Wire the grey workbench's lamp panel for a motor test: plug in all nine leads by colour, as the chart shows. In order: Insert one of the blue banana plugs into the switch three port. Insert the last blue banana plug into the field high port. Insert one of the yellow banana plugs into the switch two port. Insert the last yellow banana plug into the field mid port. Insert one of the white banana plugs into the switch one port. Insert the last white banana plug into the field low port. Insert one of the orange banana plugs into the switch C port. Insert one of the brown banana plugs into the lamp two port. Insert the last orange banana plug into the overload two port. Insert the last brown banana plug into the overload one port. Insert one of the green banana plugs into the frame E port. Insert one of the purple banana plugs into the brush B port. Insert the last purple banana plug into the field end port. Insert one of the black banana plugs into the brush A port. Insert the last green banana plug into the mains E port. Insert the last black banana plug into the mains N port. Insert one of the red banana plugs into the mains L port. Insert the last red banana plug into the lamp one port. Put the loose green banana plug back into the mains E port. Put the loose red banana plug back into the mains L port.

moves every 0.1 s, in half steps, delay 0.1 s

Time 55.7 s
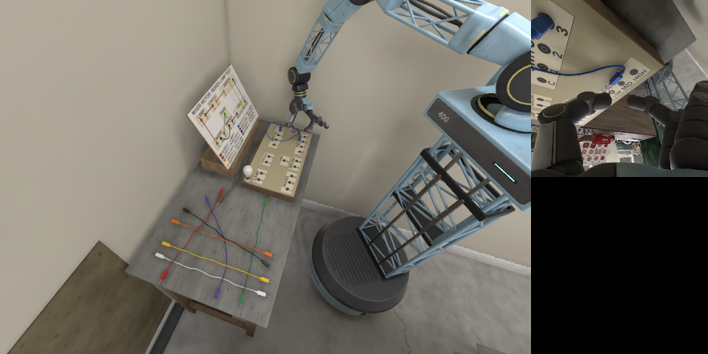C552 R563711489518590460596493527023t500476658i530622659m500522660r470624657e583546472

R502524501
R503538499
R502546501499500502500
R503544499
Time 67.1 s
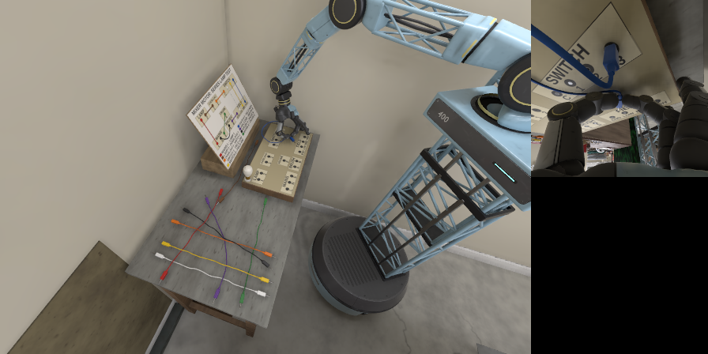C552 R549721489526592470585493553004t500486658i530602672m500514661r470595677e574560464

Rt500498500m500502500
Rt500498500
Rt500495500i500498502m500504500
Rt500492500i500508496m500507500r500514493
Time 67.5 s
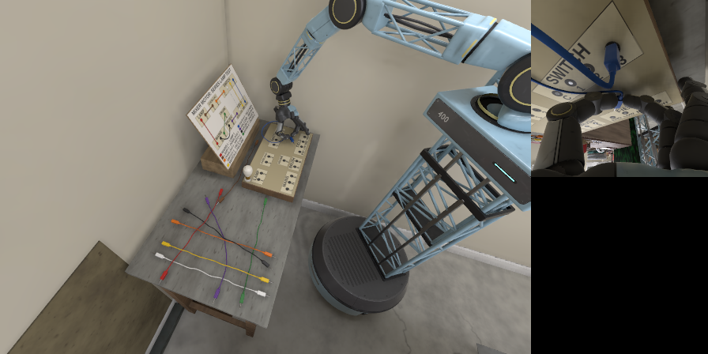C552 R549721489526592470585493553008t500485658i530603672m500516661r470595677e574560464

Rt500492500i500515491r500519490
Ri500515490m500504499r500518489
Ri500514490r500512491
Ri500509493r500509493
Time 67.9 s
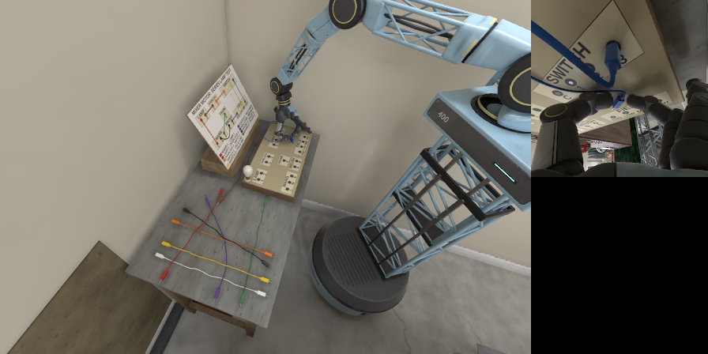C552 R549721489526592469585493552022t500477658i530617663m500522660r470613667e574560464

Rt500499500r500510492
Rr500508494
hold
R500498500r500502498
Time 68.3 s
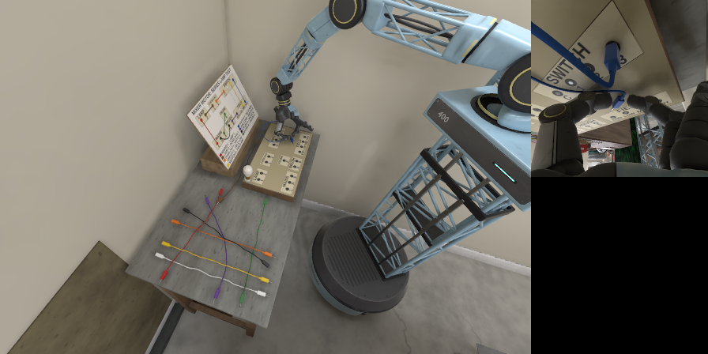C552 R549721489526592469585493552023t500476658i530624657m500522660r470624658e574560464

R500494500
R500484500r500502498
R500472500498500499500r500503497
R500458500496500498500
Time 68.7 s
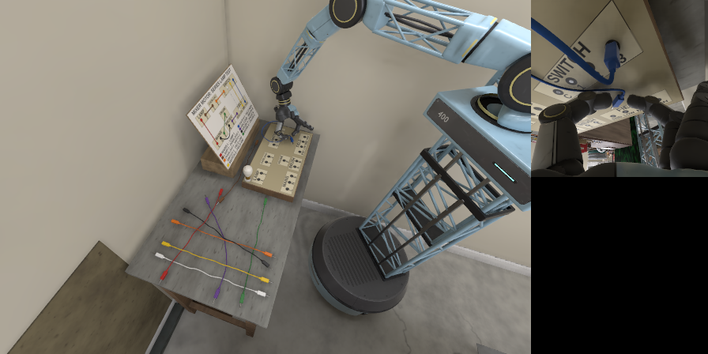C552 R549719489526592469585494552023t500476658i530624657m500522660r470622659e574558464

R502456501495500497500
R502464501495500497500r500504496
R500478500
hold
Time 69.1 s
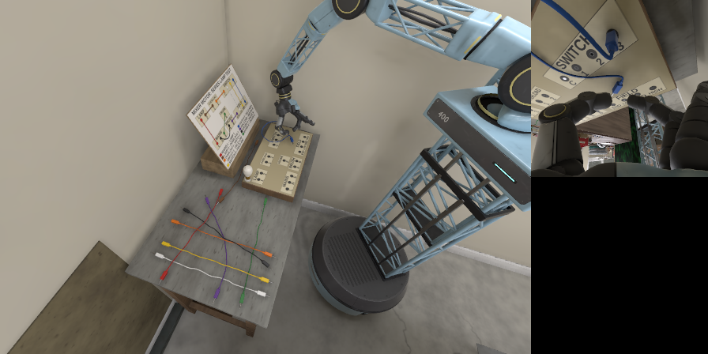C552 R549711489527590467585494552023t500476658i530624657m500522660r470622659e574553464

R500498500
hold
hold
hold
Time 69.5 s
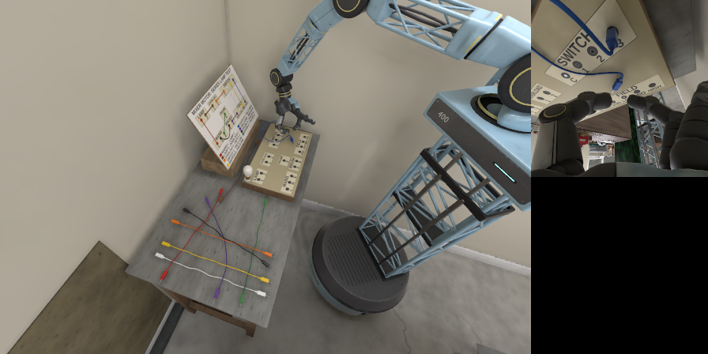C552 R549711489527590466585494552023t500476658i530624657m500522660r470622659e574553464

R502504496498508499500
R504508496498520499500e515504514
R510514494500532500500e524502523
R512520495500536500500
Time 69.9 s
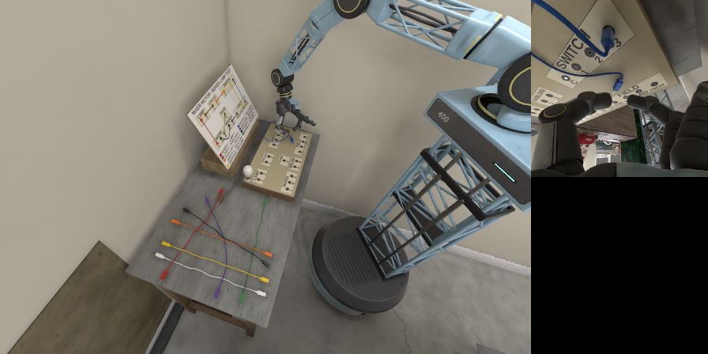C552 R550712488523590463591493542023t500476658i530624657m500522660r470622659e577553467

R512532495500530500500
R504540496500518500500
R501540498
R500532500
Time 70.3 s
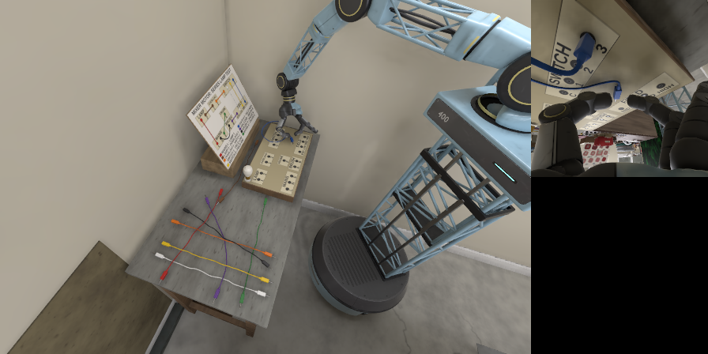C552 R551720487518590460596493528023t500476658i530624657m500522660r470622659e579559469

R502522501
R502514501
hold
hold
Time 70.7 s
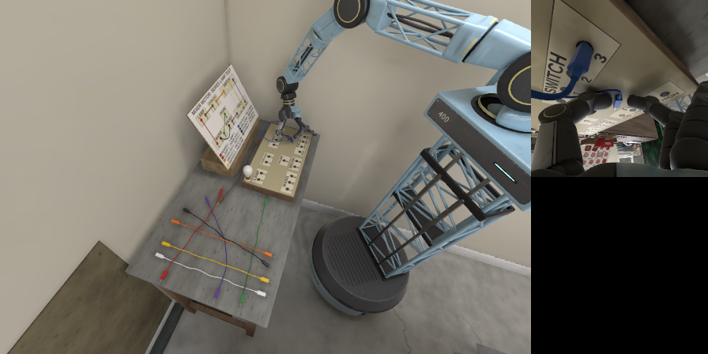C552 R551722487518590460596494528022t500477657i530624657m500522660r470622659e579562470

R502506501
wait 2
Rt500502501m500497500r500503498
Rt500504501m500495500
hold
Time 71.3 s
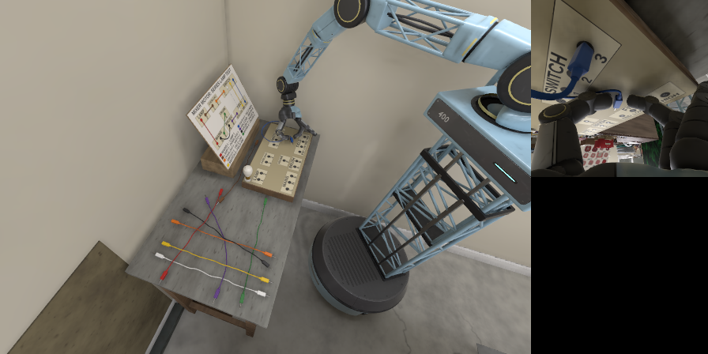C552 R551722487517590460596494528019t500478657i530624657m500520660r470623658e579561470

R503506499t500503501m500495500
Rt500503501m500495500
Rm500495500
Rt500503501m500495500
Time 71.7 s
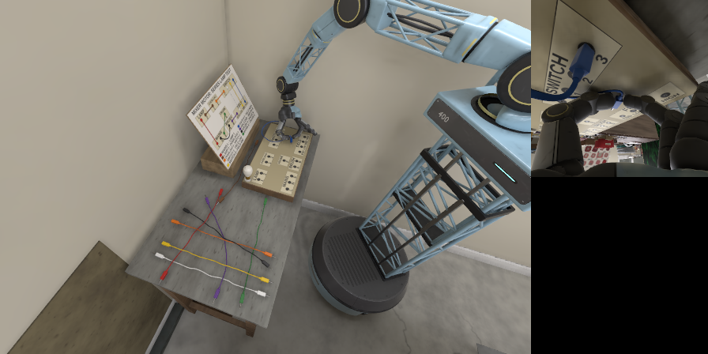C552 R550722487517590460596494528010t500481657i530624657m500514660r470625657e579562470

Rt500503501m500495500
Rt500499501m500499500
Rt500502499i500499501m500494497r500498502
Rt500506497i500495504m500489494r500493506
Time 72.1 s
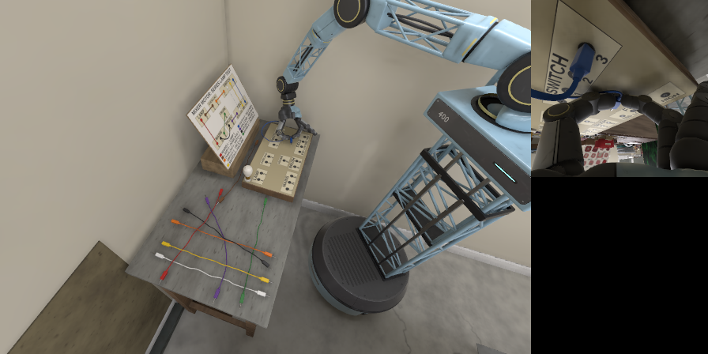C552 R551722487517590460596494528007t500482657i530624657m500512660r470624657e579562470

Rt500508496i500491508m500487492
Rt500508497m500487493r500492506
Rr500492506
Ri500492506r500492506
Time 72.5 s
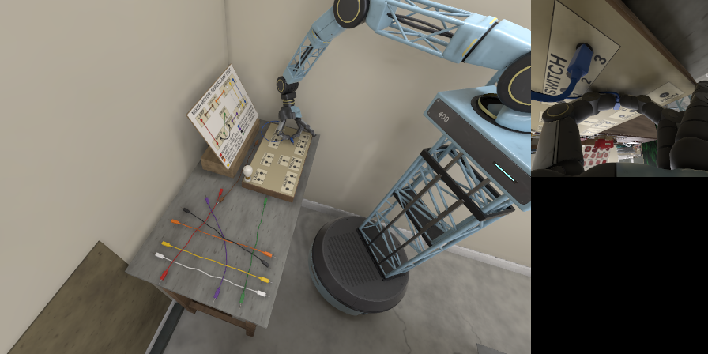C552 R551722488518590460596493528005t500482657i530622659m500510660r470615664e579562469

Rt500509497i500491507r500492505
Rr500492505
Ri500492506m500487492r500492505
Rt500509496m500486492r500492505
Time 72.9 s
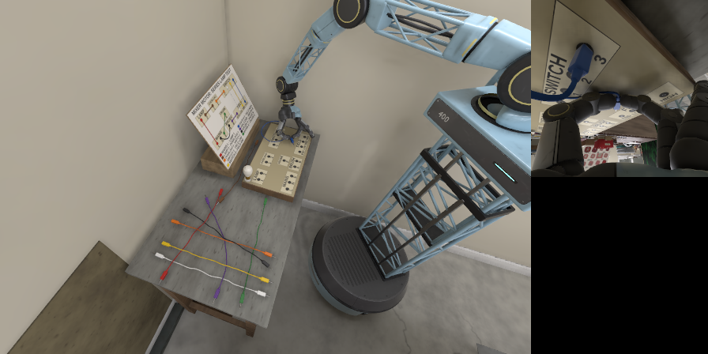C552 R551722488518590461596493528005t500483657i530621660m500511660r470606671e578562469

Rr500492505
hold
hold
R502502496
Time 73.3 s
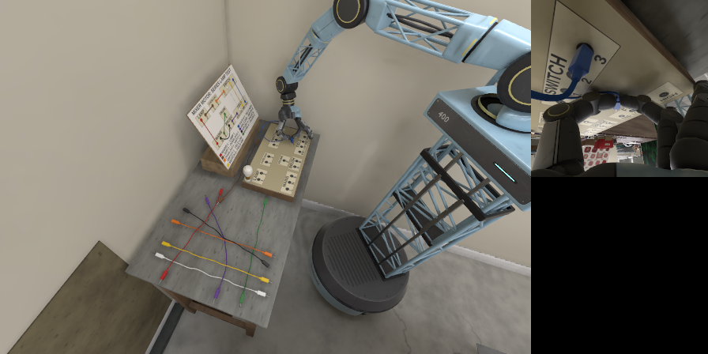C552 R551722488518590461596493528005t500483657i530621660m500511660r470598675e578562469

R502498496
R502486496
R499470497i500492506r500500499
R500458500t500508496i500492506m500487493
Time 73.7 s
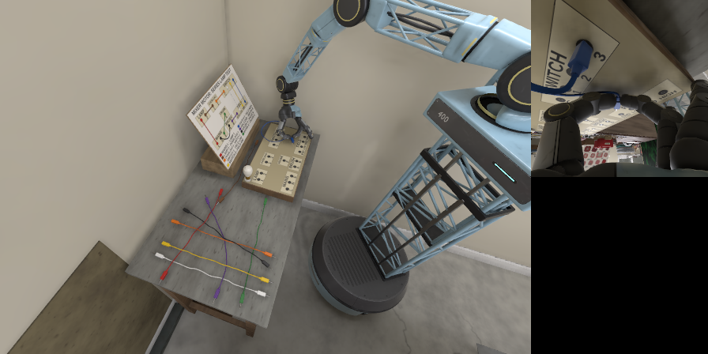C552 R551719487518590460596493528004t500483658i530615665m500511660r470598676e578559469

R500452500t500505497i500492505m500491495r500499500
R502462501t500505498i500492505m500493496r500497501
R500480500i500492505
Ri500492505
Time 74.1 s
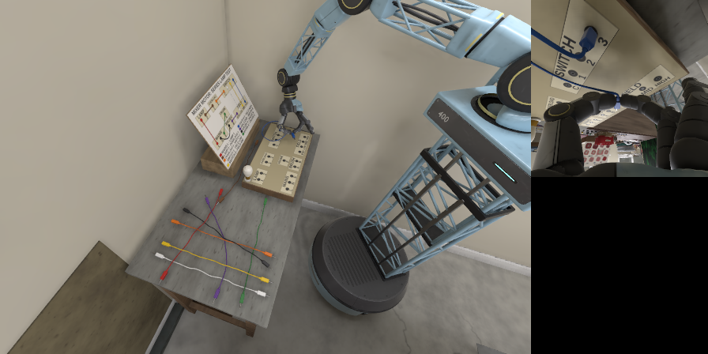C552 R551712487518590460596493528004t500483658i530606671m500511661r470595676e579552469

Ri500492504
hold
hold
R500510500i500496502
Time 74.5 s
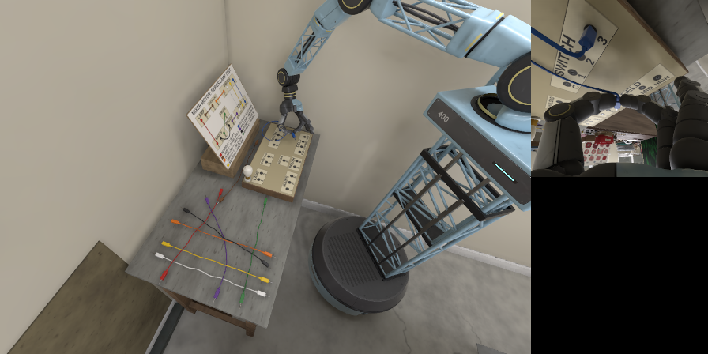C552 R551712487518590460596493528004t500483658i530598675m500511661r470595676e579552469

R500522500
R500532500
R500534500
R500532500
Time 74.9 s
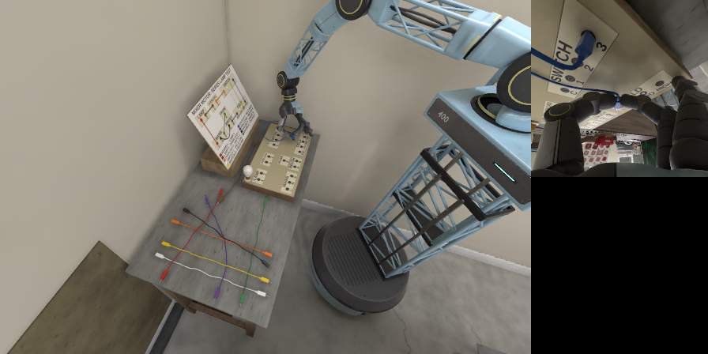C552 R551718487518590460596493528004t500483658i530595676m500511661r470595676e578557469

R501526498
R501524498t500506497i500497501m500491495
Rm500490494
Rt500507496m500488494
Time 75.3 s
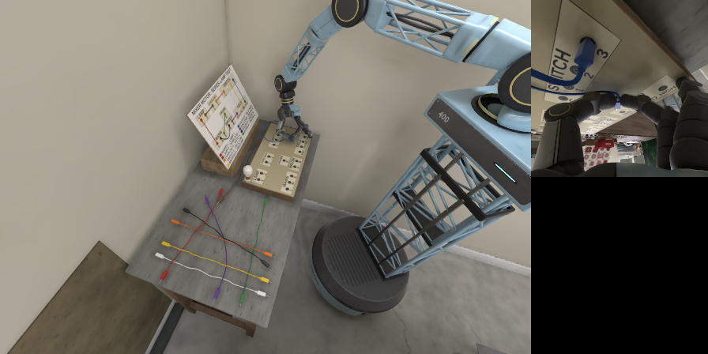C552 R550720487521590462596489528004t500483658i530601673m500511661r470595676e576560466

Rt500508496m500487493
Rt500509495m500486492
Rt500510495m500485491
hold
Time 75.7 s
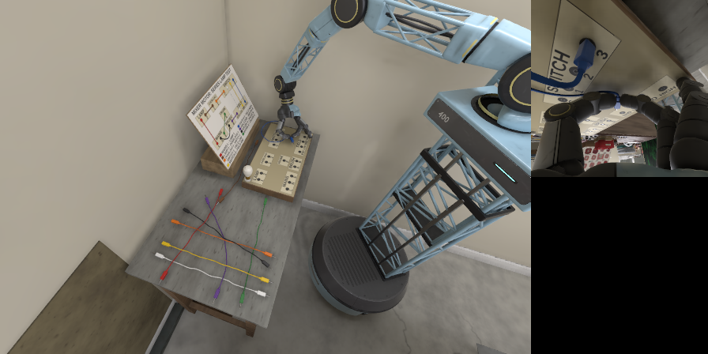C552 R550720487521590462596489527004t500483659i530601673m500510661r470595676e575560466

hold
Rt500508495i500497502m500487492r500503499
Rt500502497i500508496m500497495r500514493
Rt500495499i500514492m500507498r500521488
Rt500493500i500512492m500511499r500516490
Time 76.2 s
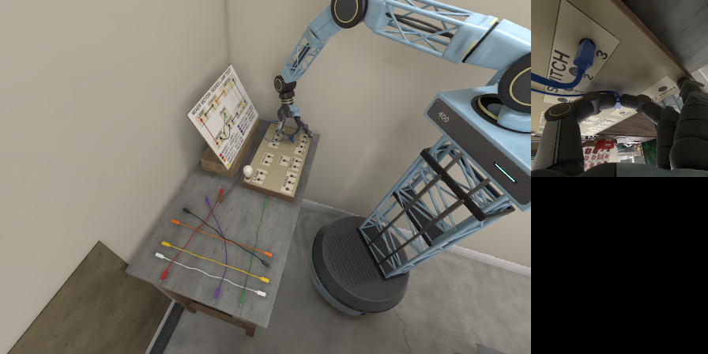C552 R551720487521590462595489528005t500483658i530606670m500511660r470602673e576560467

Rt500492501i500509494m500512501r500516489
Rt500495500i500509493m500507501r500512490
Rt500498500i500510491
Ri500509492r500503497
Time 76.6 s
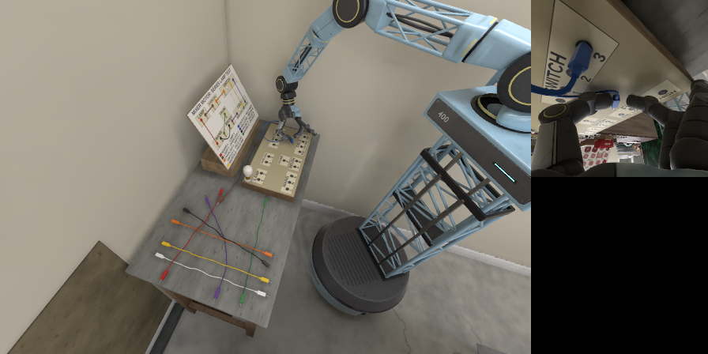C552 R551721487519590461596492528022t500476658i530620661m500522660r470621660e578561469

Ri500504496r500503497
Ri500501500r500503497
Ri500498502
Rr500503497
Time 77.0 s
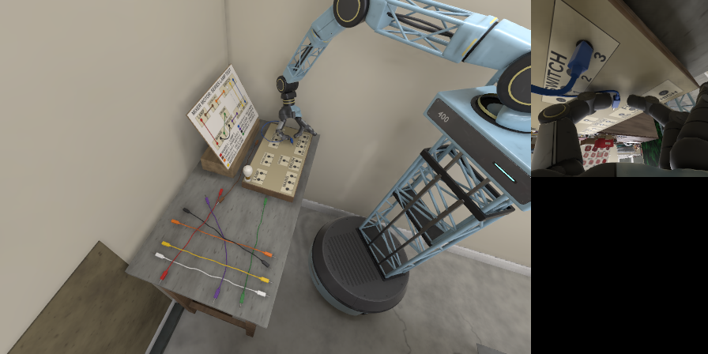C552 R551721487518590460596493528023t500476658i530626656m500522660r470619662e578561469

R500496500r500506495e506496505
R501488498
R502476501r500505496
R501462498r500503497
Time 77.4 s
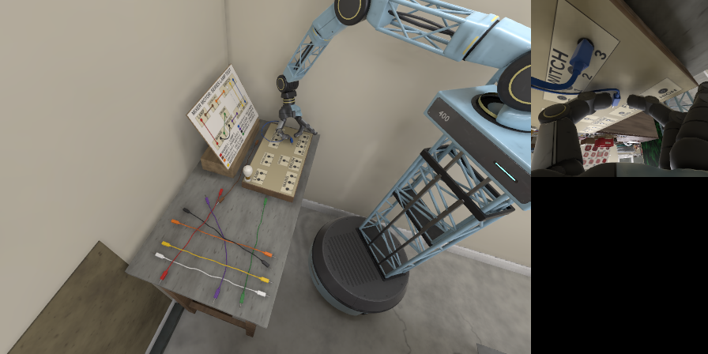C552 R551719487518590460596493528023t500476658i530625657m500522660r470623658e579558470

R498454499
R500454500
R502466501
hold
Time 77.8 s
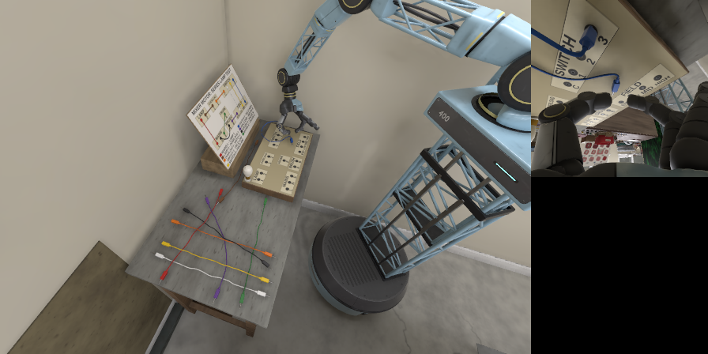C552 R551711487518590460596494528023t500476658i530625657m500522660r470624657e579550469

R500496500
hold
hold
hold
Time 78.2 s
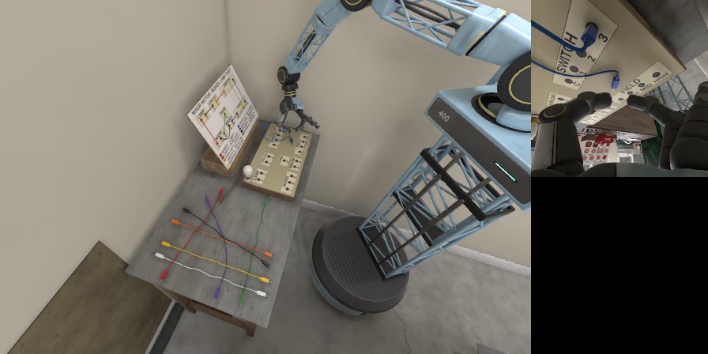C552 R551710487518590460596493528023t500476658i530625657m500522660r470624657e579550469

R500512496500506500500
R499524493500514500500
R501540489500520500500
R501546489500522500500
R501546489500518500500
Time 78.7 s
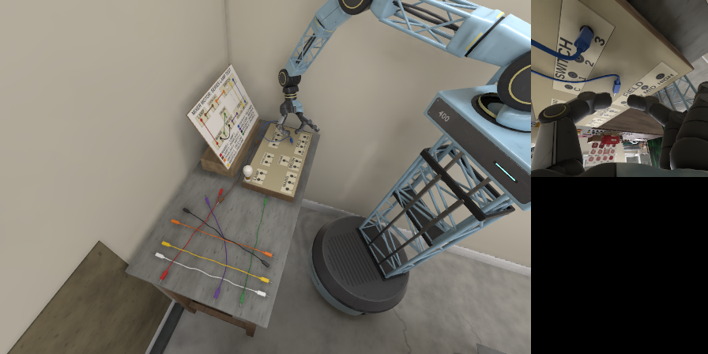C552 R551716486514590458598493518023t500476658i530625657m500522660r470625657e580555470

R498534495500512500500
R499522497
R500514500
R502508501
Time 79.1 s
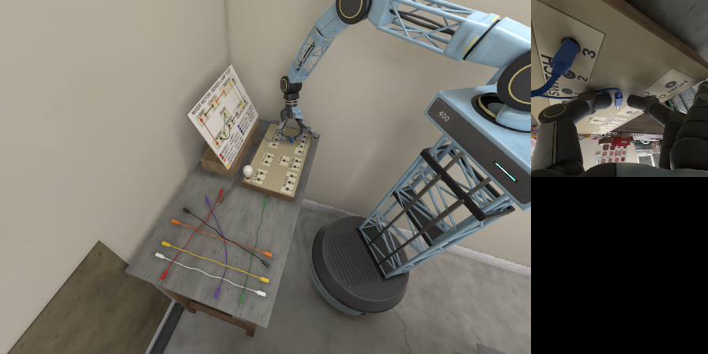C552 R551722485511590457599493511022t500476657i530625657m500522660r470625657e580560471

hold
hold
hold
R503506499500500500500t500498502
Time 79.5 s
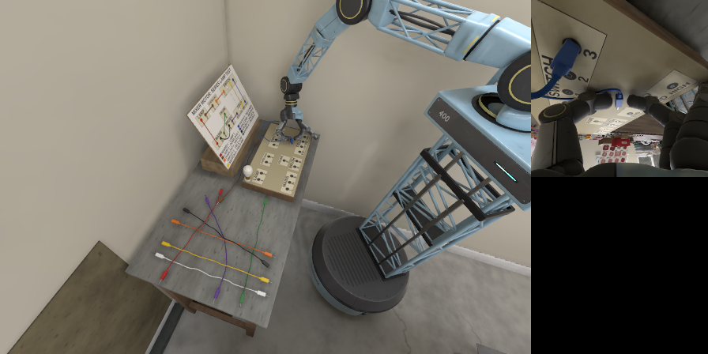C552 R551722485511590457599494511022t500477657i530625657m500522660r470625657e580560471

hold
hold
Rt500500502m500498500
R502508501t500503501m500495500
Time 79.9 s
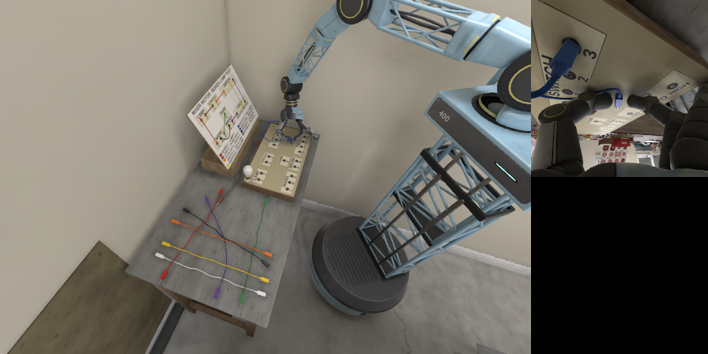C552 R551722485510590458599494511022t500477657i530625656m500522660r470625657e581559471

Rt500504501
Rm500495500
Rt500503501m500495500
Rm500495500
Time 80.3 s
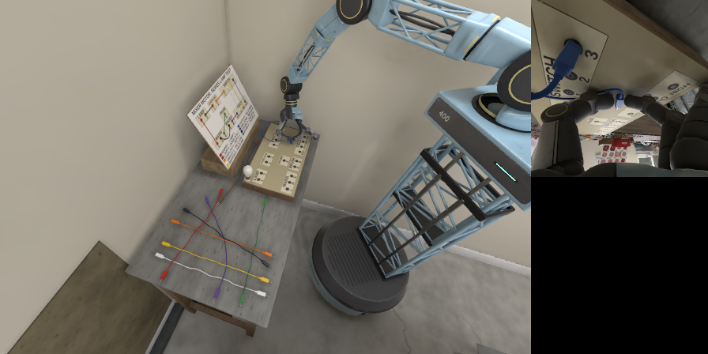C552 R550722485510590458599494511013t500480657i530626656m500516660r470625657e581559471

Rt500503501m500495500
Rt500498501m500499500
Rt500502499i500497502m500495497r500498502
Rt500505498i500494506m500490494r500493506
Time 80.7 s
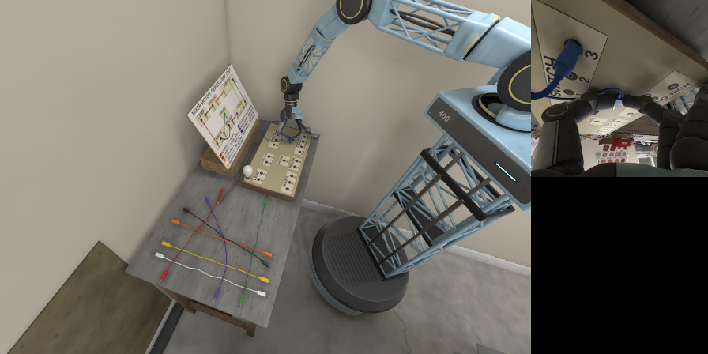C552 R550722485510590458599494511010t500480657i530625656m500513660r470624657e581560471

Rt500508497i500493506m500486492
Ri500493506m500488494r500492506
R504500497i500493506r500492506
R504494497i500493506r500492506
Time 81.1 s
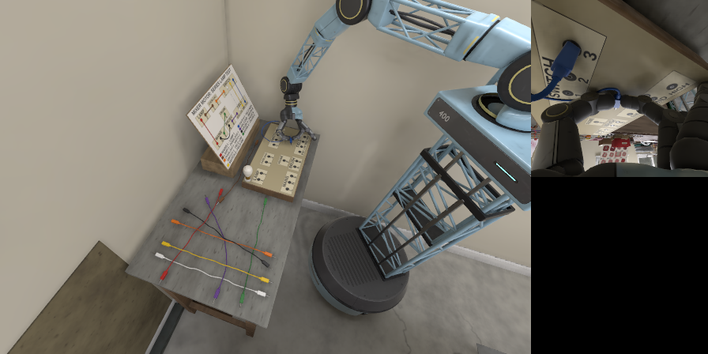C552 R551722485511590458599493511007t500481656i530623658m500511659r470615664e580559471

R501478498t500508497i500492506m500488494r500492505
R500462500i500492506r500492505e509464505
R499452502t500507498i500492506m500490495r500492505e509458505
R503456499t500504499i500492505m500493497r500492505e506460501
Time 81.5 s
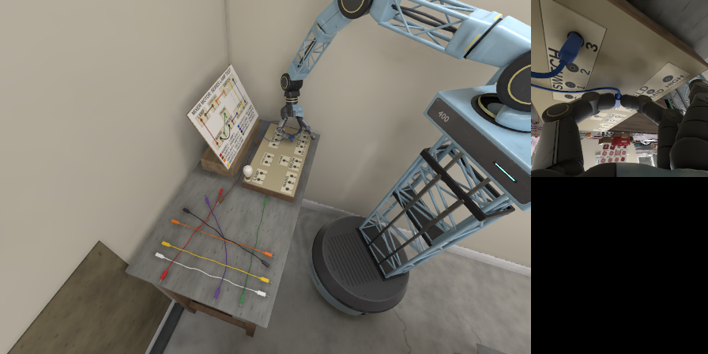C552 R551716485511590458599493511006t500482657i530614665m500511659r470606671e581553471

R500472500t500503499i500492505m500494497r500492505e504474500
Ri500492505r500494503
R500500500i500492505r500497501
Ri500492505m500494497
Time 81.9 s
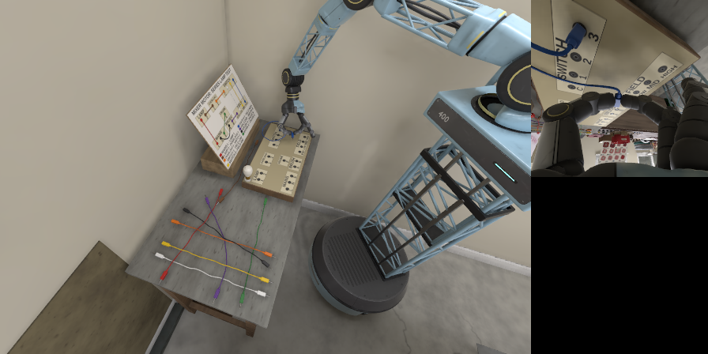C552 R551713485511590457599494511007t500481658i530605671m500512660r470598675e582550471

Ri500492504r500498500
Ri500494503r500497501
hold
Ri500497501
hold
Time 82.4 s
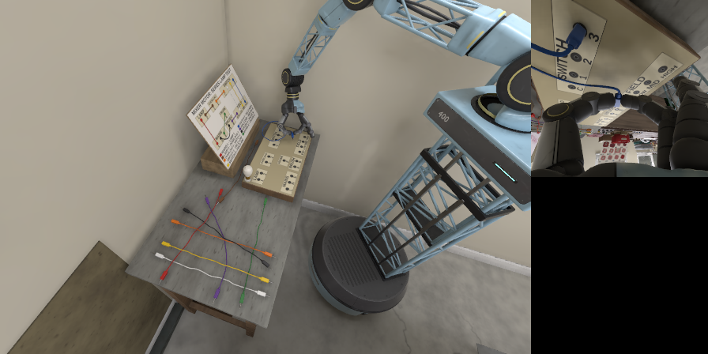C552 R551713485511590457599494511007t500481658i530596676m500512660r470595676e582550471

R503496499505498503500
R503494499512496506500
R506488501521492511500
R508484502530490515500
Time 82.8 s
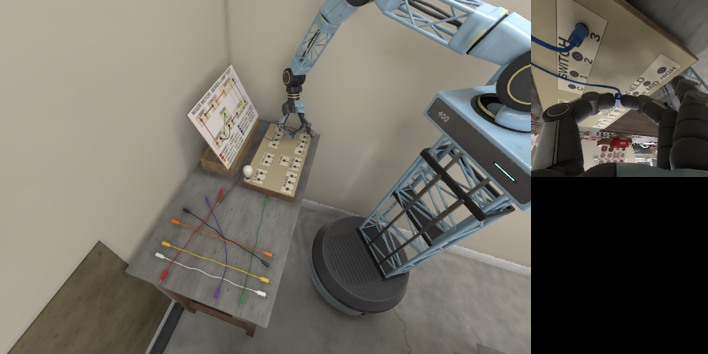C552 R551712485508593465599497514007t500481658i530595676m500512660r470595676e582544470

R513482502539486520500t500504497m500493496e496418473
R515482501546484521500t500506497m500491495e492420467
R519484503546482519500m500490494e497434474
R522486505546482516500t500507497m500489494
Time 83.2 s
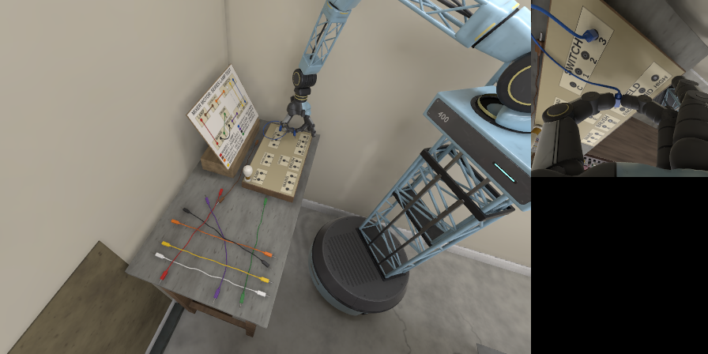C552 R554708486495600492597506525007t500482657i530595676m500512660r470595676e582529465

R526490506546482516500t500508496m500487493
R526492506546480516500
R525492504546480516500t500508496
R525492504545480518500
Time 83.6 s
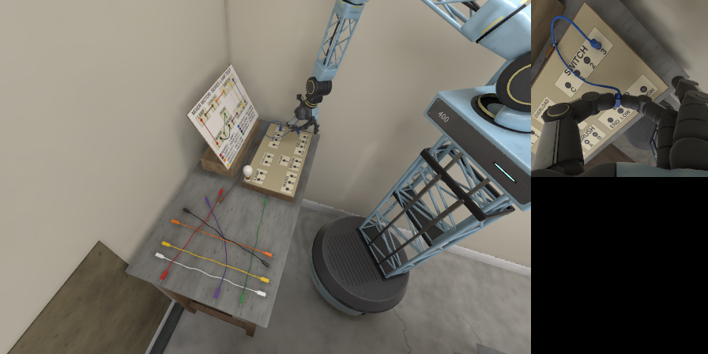C552 R558706489482596521591508541006t500482657i530595676m500511660r470595676e587525469

R525494504545482518500
R527496505544482520500
R525496504544482520500
R525494504545484523500
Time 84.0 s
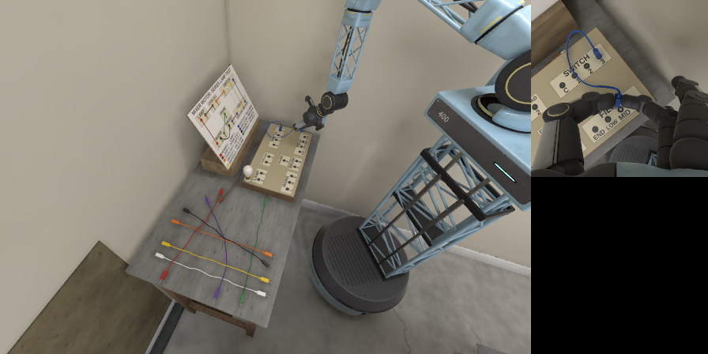C552 R563704490465582545583505555006t500482657i530595676m500511660r470595676e591532474

R527494505546486525500
R527496505545486527500
R526500506545486527500
R522508505539488524500
